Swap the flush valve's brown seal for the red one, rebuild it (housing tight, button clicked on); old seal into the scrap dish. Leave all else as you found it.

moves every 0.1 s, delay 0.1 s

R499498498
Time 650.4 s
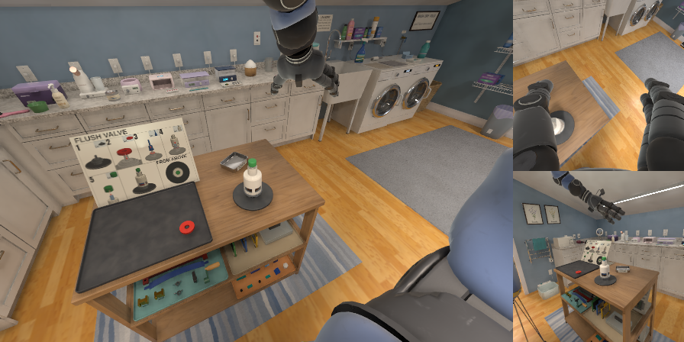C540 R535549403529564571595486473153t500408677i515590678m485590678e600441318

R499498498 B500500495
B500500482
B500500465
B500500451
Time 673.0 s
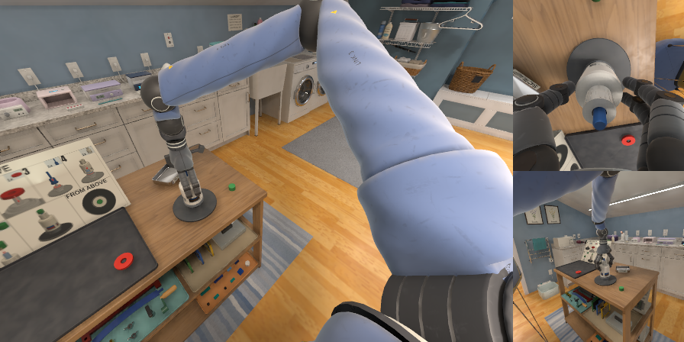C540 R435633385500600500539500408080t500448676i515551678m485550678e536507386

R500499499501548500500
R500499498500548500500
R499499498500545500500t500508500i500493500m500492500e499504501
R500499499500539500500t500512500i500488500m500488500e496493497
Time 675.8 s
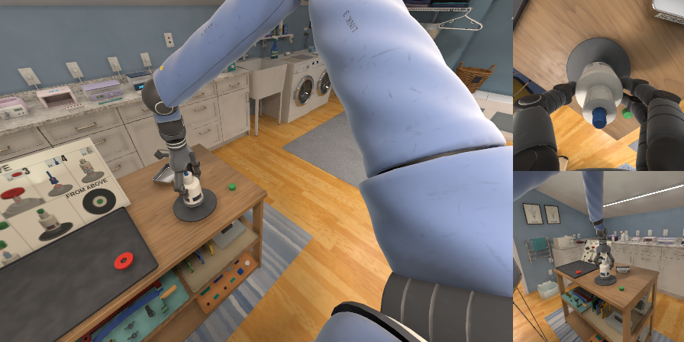C540 R435633385500600500503500600069t500453676i515545678m485545678e525484373

Rt500498500i500504500m500504500
Rt500496500i500505500m500505500
hold
R499499499500509500500
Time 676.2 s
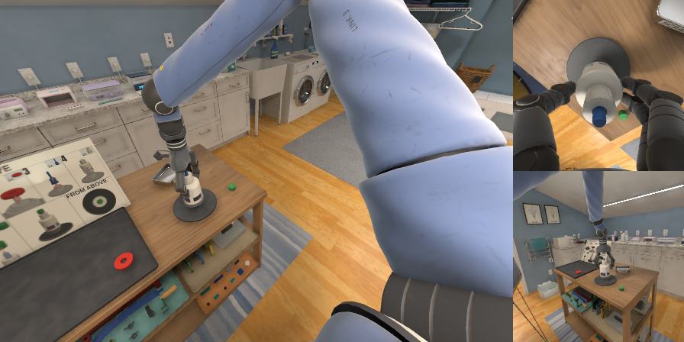C540 R435633385500600500499500600077t500450676i515549678m485549678e525483373

R499499499500522500500
R500499499500535500500e513528518
R500499499500544500500
R500500499500549500500
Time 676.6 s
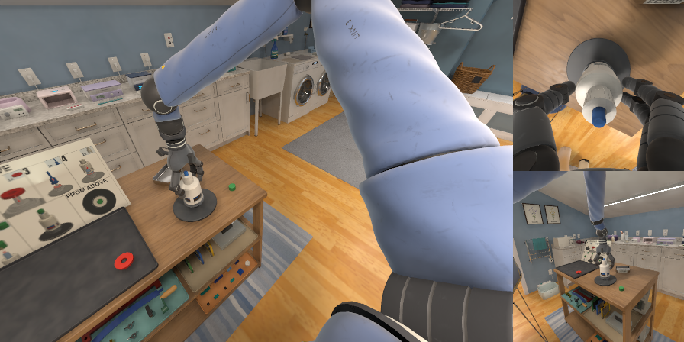C540 R435633385500600500536500593080t500448676i515550678m485550678e528488376

R499499498500551500500
R499498498500551500500
R499499498500551499500
R499499499500551499500e503517508
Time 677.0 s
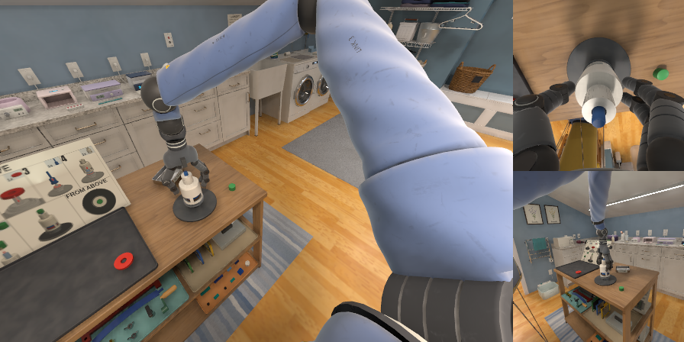C540 R435633385499600500590501543080t500448676i515550678m485550678e533497382

R500500499501550500500
R500498499501550500500
R500499499500549500500e504516507
R499499500500548500500e501510504
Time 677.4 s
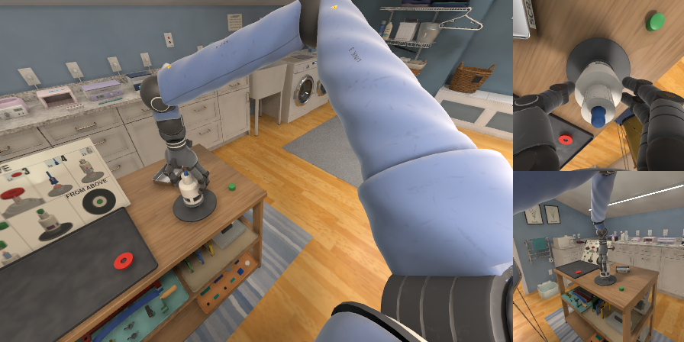C540 R435633385500600500595500470080t500448676i515550678m485550678e535504385

R499499499500547500500e500506502
R500499498500545500500
R500499498500545500500
R500499499500547500500e502514505
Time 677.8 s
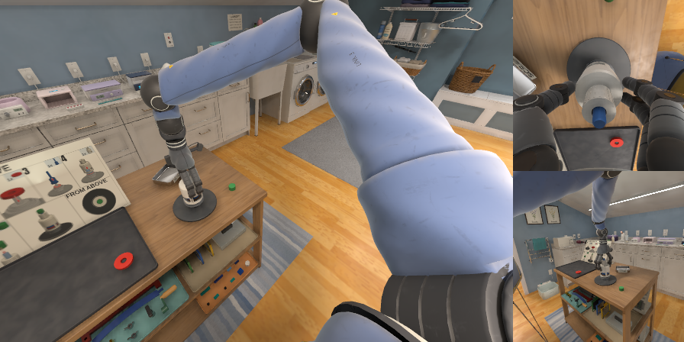C540 R435633385499600500554500416080t500448676i515550678m485550678e536507386

R500499499500548499500
R500499498501548499500
R500499498501548500500e502515505
R500498498500548500500
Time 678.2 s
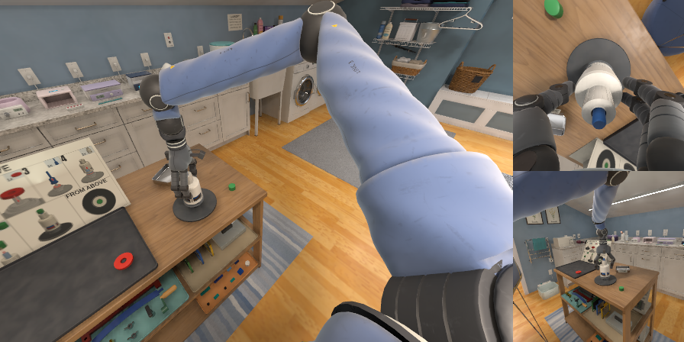C540 R435633385500600500486500401080t500448676i515550678m485550678e537513388

R500499499500547500500t500504500i500496500m500496500e502510503
R499499499500542500500t500512500i500488500m500488500e501503501
R499499499500532500500t500512500i500488500m500488500
R500498499500506500500t500503500i500498500m500498500
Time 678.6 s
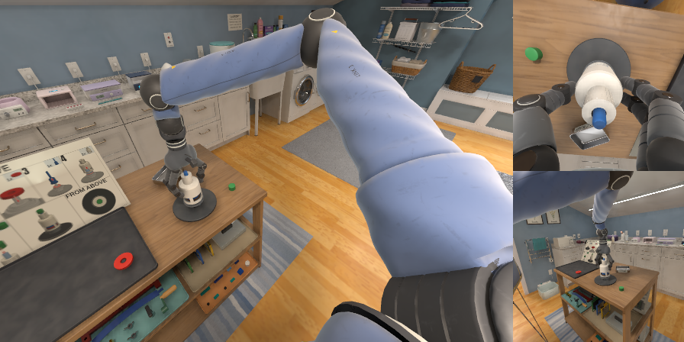C540 R435633385500600500428500430069t500453677i515544678m485545678e538516389

R500499499500480500500t500514497i500492498m500491498e498495498
R500499499500463500500t500526494i500482496m500482496
R499498498500454500500t500531492i500477495m500476495
R499498498500451500500m500477495e496488496
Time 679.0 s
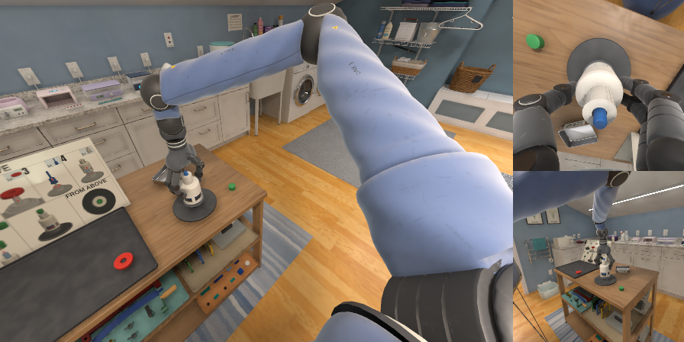C540 R435633385500600500454500411066t500455676i515544678m485544678e538514388

R499498498500452500500t500533491i500475495m500474495
R499498498500452500500
R499497498500451500500e495487495
R499498498500451500500
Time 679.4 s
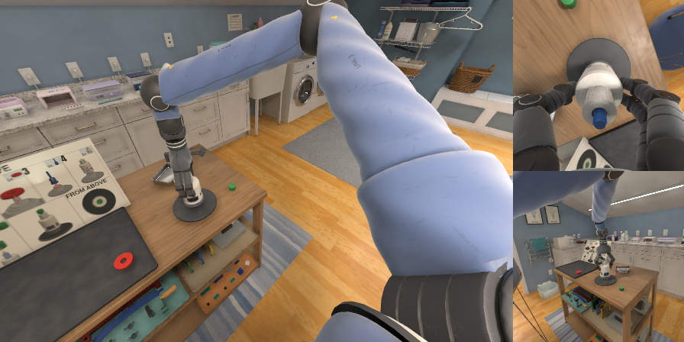C540 R435633385500600500525500403066t500455676i515543678m485543678e536509387

R499498498500450500500
R500497498500450500500e495487494
R500497498500449500500
R500498498500449500500e494485492
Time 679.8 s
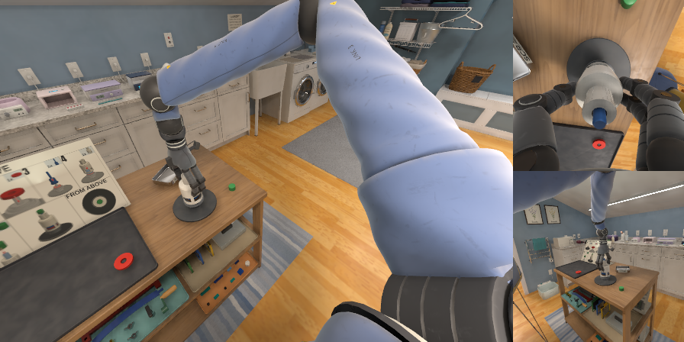C540 R435633385500600500584500445066t500455676i515543678m485543678e534503384

R500497498500449500500
R500497498500450500500
R500497498500450500500
R500497498500449500500e491484491
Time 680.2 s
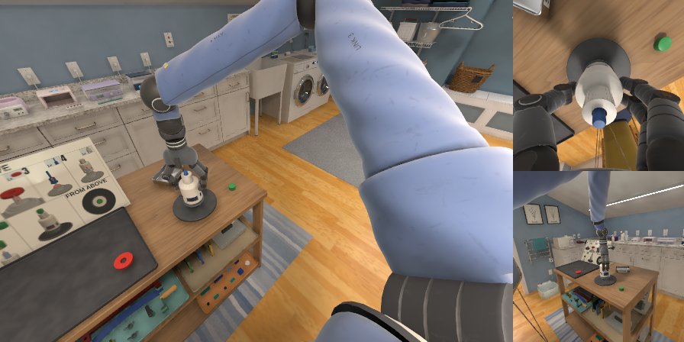C540 R435633385500600500598500518066t500455676i515543678m485543678e532496380

R500497498500449500500
R500497498500449500500
R501497499500449500500
R500496499500450500500
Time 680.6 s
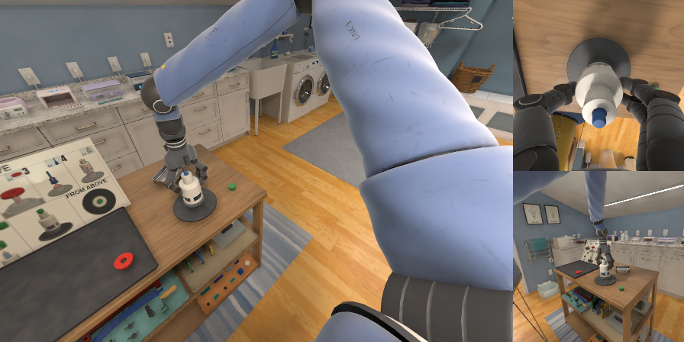C540 R435633385500600500559500581066t500455676i515543678m485543678e529489376

R500495499500456500500
R500496499500464500500e497494496
R500497499500477500500
hold
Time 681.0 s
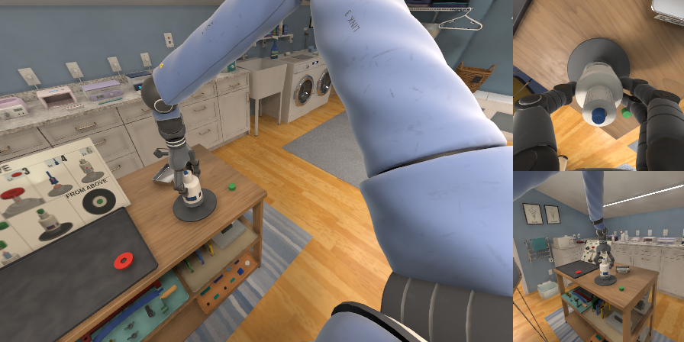C540 R435632385500600500503500600066t500455676i515543678m485543678e526484373

hold
R499490498
R499481498
R500474498
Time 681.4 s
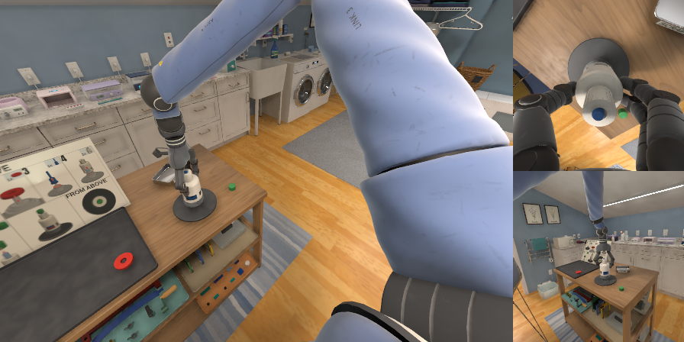C540 R435629385500600500499500600066t500455676i515543678m485543678e526482372

R500471499
R499468499
R498465499
R499457499
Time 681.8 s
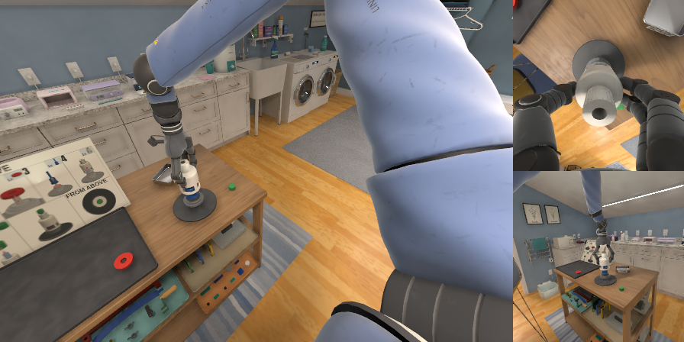C540 R435617385500600500499500600066t500455676i515543678m485543678e530476369

R500450499e508475482
R500448499500503500500
R500452501500508499500
R501467513500519499500
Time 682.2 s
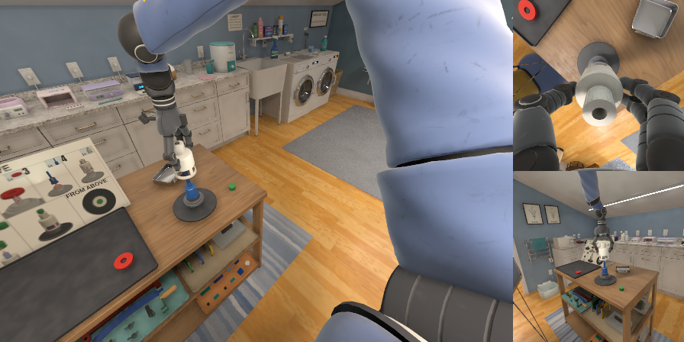C540 R435597385499600500503500600066t500455676i515543678m485543678e534466362

R502484525500530500500
R504501531500534500500
R505511531500535499500
R505516527500535499500e503534527
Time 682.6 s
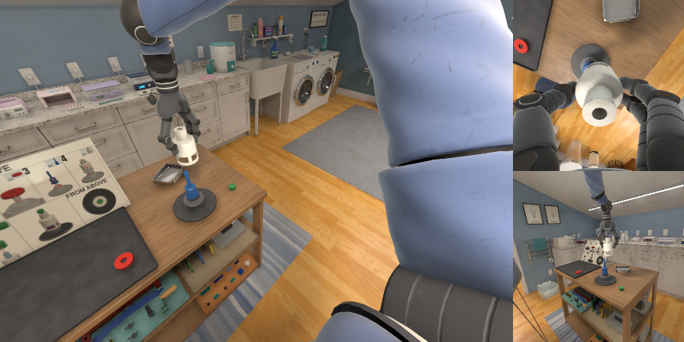C540 R436592396500600500544500590066t500455676i515543678m485543678e537467363

R504519524501534500500e505538528
R505522524501534500500
R504524522501535500500
R502525520501535500500
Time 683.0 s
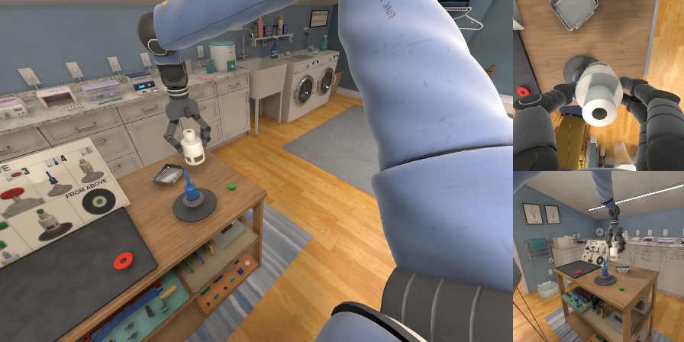C540 R439601407500600499583501556066t500455676i515543678m485543678e539480373

R502527519501534500500
R503528517501534500500
R504529516501534500500
R503529515501535500500e497530514
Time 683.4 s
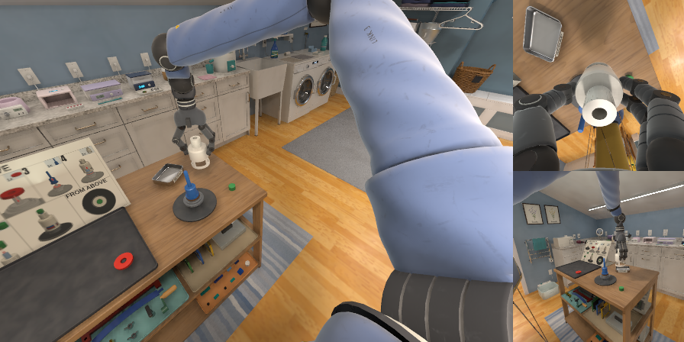C540 R440614416500600499600500507066t500455676i515543678m485543678e539493380

R502529513501535500500e496530513
R501531511501534500500e497530512
R501532510501534500500
R501532508501534500500
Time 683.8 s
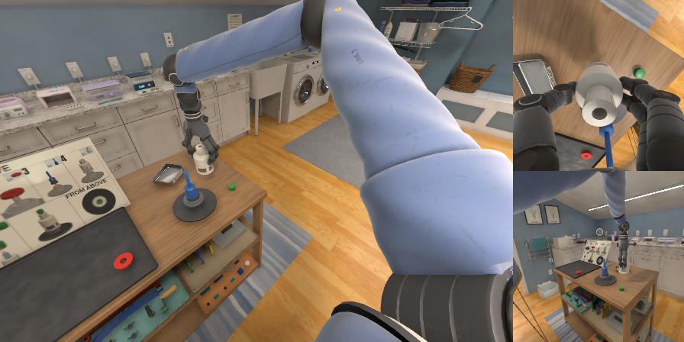C540 R441628422500600500590500457066t500455676i515543678m485543678e539505385

R501530505501532500500
R501523502500523500500
R500516500500514500500
R500512499500507500500
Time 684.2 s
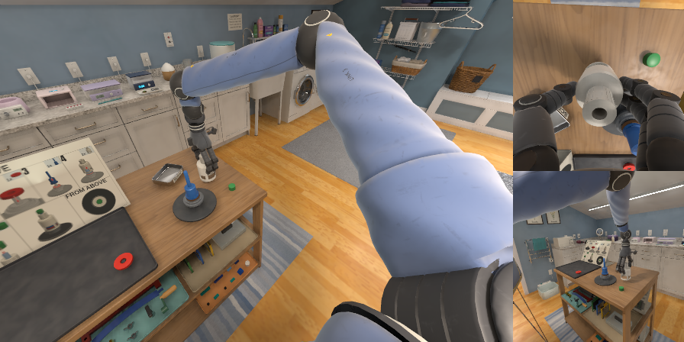C540 R441640424500600499566499425066t500455676i515543678m485543678e538517389

R500512499t500525494i500481496m500480496
R500508499t500509499i500493499m500493499
R500503499t500499500i500501500m500501500
Rt500498500i500502500m500502500
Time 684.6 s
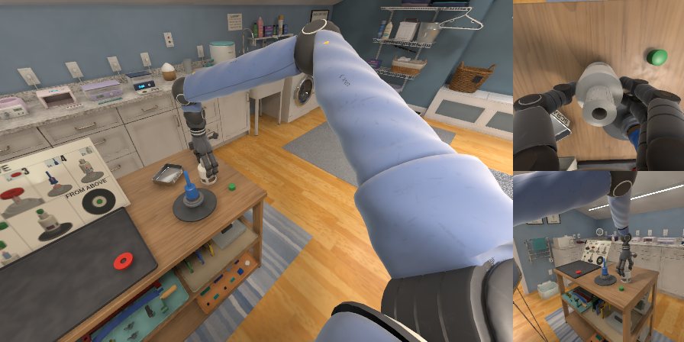C540 R441645424500600499563499422067t500454676i515544678m485544678e538521390

Rt500497500i500503500m500503500
Rt500497500i500504500m500504500
Rt500490500i500510500m500510500
Rt500492500i500508500m500508500
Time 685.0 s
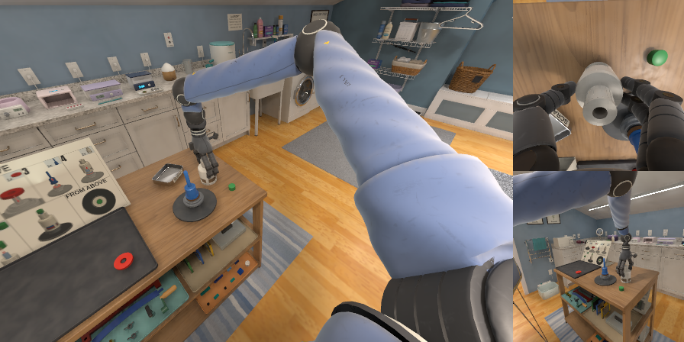C540 R441645425500600499563499422075t500451676i515547678m485548678e538521390

Rt500495500
R499496499
R499489499
R500481498
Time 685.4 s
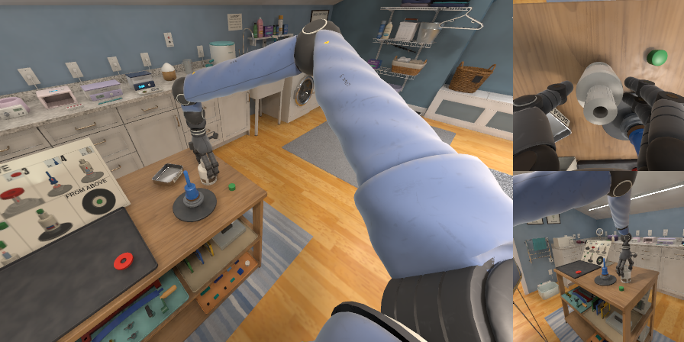C540 R441644425500600499563499422088t500444676i515554678m485555678e538521390

R500475498
R501472497501502501500t500505500i500495500m500495500
R504469494504511506500t500512500i500488500m500488500e529488498
R509468488507519512500t500512500i500488500m500488500e551488498
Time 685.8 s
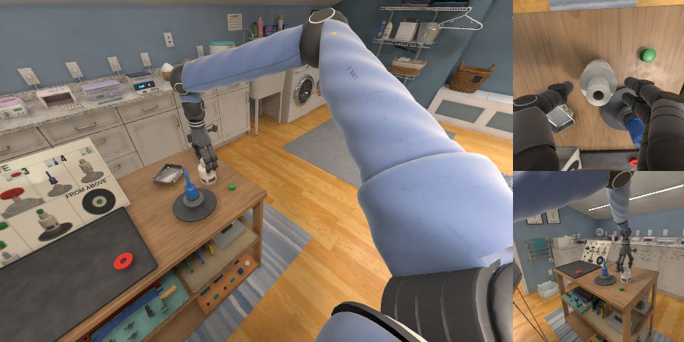C540 R442634424498600501560502420084t500447676i515552678m485552678e540516389

R516472476507524516500t500511500i500489500m500488500e567494497
R519477466506526518500i500496500m500496500e573502495
R518485459504527520500t500502500i500497500m500497500
R515490455503527521500t500508499i500494499m500493499
